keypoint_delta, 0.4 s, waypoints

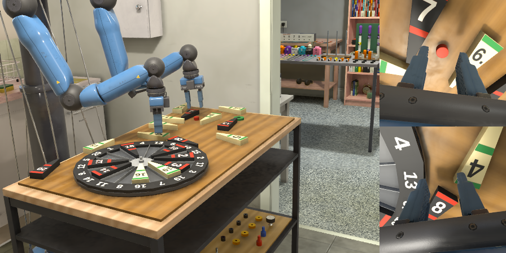R -138 498 1650, 0 100 0, -5 0 100, 42. L 0 496 1962, 8 100 -1, 98 -8 -20, 42. Base. Camera 569, -1 29 96, 100 5 0

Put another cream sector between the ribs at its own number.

R500501653474501504528501495 L458501634501500498505500515 B500500500
